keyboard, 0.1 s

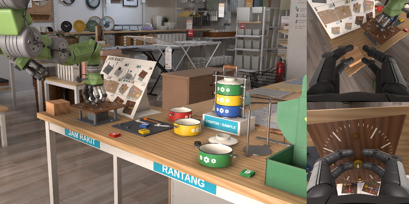R -273 379 1663, 0 100 0, -70 0 71, 16, tips 18 -16 131, 18 16 131, -18 17 131, -18 -17 131. L -533 265 1783, 78 62 13, 17 0 -99, 21, tips 18 18 147, 18 -18 147, -18 -18 147, -18 18 147. Base. Camera 462, 0 22 98, 100 0 0

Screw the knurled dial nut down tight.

R> a1 w4 e12 middle 0 -1 -1
